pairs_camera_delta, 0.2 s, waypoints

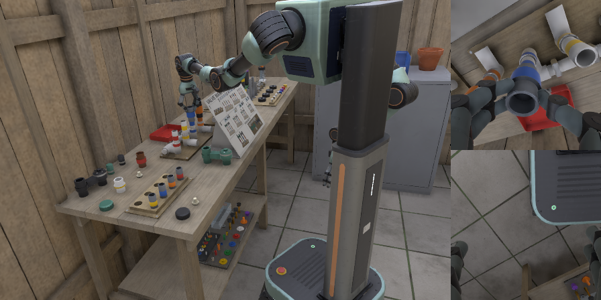R 527 133 1541, 8 90 43, -78 33 -54, 126, tips 0 -75 146, 12 74 147, -12 74 147. L -175 -205 1590, 3 82 58, -77 38 -50, 24, tips 0 19 144, 12 -21 146, -12 -23 146. Base. Camera 1451, -8 -90 -43

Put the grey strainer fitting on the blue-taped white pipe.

R: position x=+0 y=+0 z=+0 rotation rx=+0.1 ry=+0.0 rz=+0.0 | L: position x=-1 y=-1 z=+0 rotation rx=+0.1 ry=-0.1 rz=+0.3 grip=-15 thumb thumb_x=+0 thumb_y=-8 thumb_z=-3 index index_x=+0 index_y=+8 index_z=-2 middle middle_x=+0 middle_y=+8 middle_z=-2 | base forward=+0 left=+0 turn_left=+0.0
